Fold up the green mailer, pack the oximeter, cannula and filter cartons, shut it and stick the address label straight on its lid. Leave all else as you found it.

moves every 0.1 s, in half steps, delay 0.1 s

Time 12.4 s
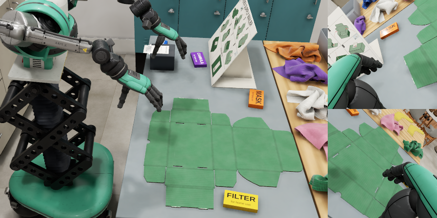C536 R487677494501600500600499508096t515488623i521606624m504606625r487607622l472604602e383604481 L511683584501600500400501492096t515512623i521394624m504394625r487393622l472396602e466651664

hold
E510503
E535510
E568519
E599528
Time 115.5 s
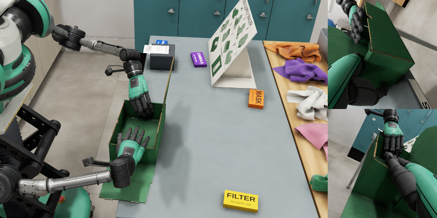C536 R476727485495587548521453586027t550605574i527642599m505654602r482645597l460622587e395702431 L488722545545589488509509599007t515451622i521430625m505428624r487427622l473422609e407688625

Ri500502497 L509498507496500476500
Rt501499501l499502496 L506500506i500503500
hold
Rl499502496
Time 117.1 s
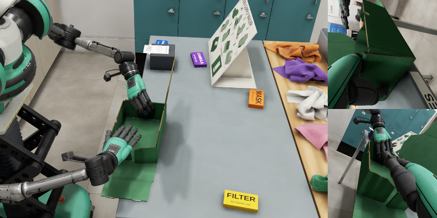C536 R468715472506589546532454583028t555604574i526641600m505654602r482645597l460623585e382700423 L491722546559580485511511599007t515452623i521431625m504429624r487428621l473422609e402688628

R451478416497526490500t501500500
R450484418497526492500t499500500
R448496418498526496500
R446508422498522498500t501500500
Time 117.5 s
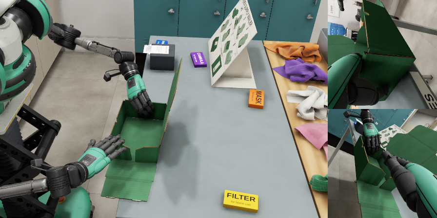C536 R458710454522588542544453576029t557603574i526641600m505654602r482645597l460623585e362697419 L491722546559580485511511599007t515452623i521431625m504429624r487428621l473422609e402688628

R462512447500514500500t499501500
R484508477500506502500
Rt501500500
hold
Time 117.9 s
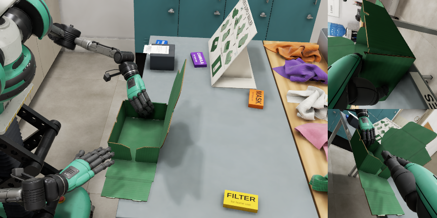C536 R452712445525588539551453572029t556604574i526641600m505654602r482645597l460623585e350696423 L490722545559580485511511599007t515452623i521431625m504429624r487428621l473422609e402688628

hold
Rt499500500 Lt502497499
hold
R500498500t498501500
hold
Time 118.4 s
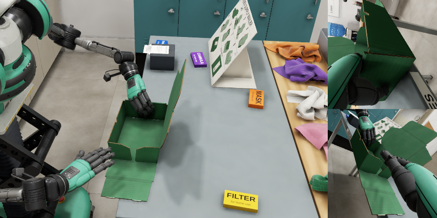C536 R452712445525589539551454572029t558603574i526641600m505654602r482645597l460623585e350696422 L490722545559580485511510599007t516452623i521431625m504430624r487428621l473422609e402688628

Rt498501500
hold
Rt501500500 Lr501501500
Rt500499500 L500504500
Rt500499500 L500508500
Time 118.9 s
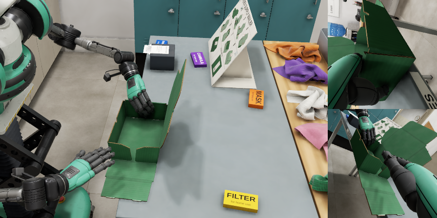C536 R452712445525589539551454572028t556604574i526641600m505654602r482645597l460623585e351696422 L490722545559580485511510599007t516452623i521431625m504430624r488428621l473422609e402688628

Rt497501500 L500514500r500501500
Rt493503500 L500520500
R500500500t498501500 L500522500
Rt499500500 L500526500
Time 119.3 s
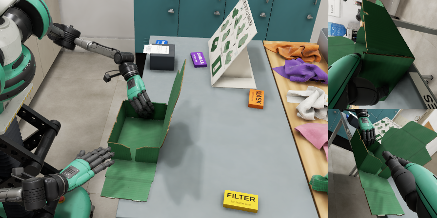C536 R451712445525589539551454572027t553605574i526641600m505654602r482645597l460623585e351696422 L490722545559579485510511599007t516453623i521431625m504430624r488428621l473422609e402688628

Rt503499500 L500528502t500495498i500503499m500500501
hold
L502528502
L502530502
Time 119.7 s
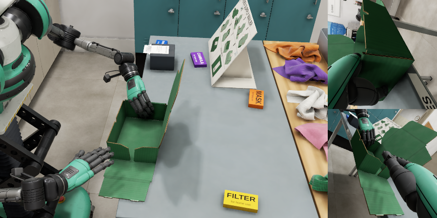C536 R451712445525589539551454572028t555604574i526641600m505654602r482645597l460623585e350696422 L490723545558580485510512599007t514453623i521432625m504429625r488428621l473422609e402688627

hold
hold
hold
hold
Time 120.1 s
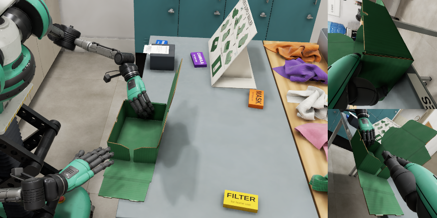C536 R451712445525589539551454572028t555604574i526641600m505654602r482645597l460623585e350696422 L490723545557581485510512599006t514452623i521432625m504429625r488428622l473422609e403689627

L502528502
Lt501497499i500501500
Lt500499500i500501500r500501500
Lt500501500i500499500m500499500r500499500l500499500
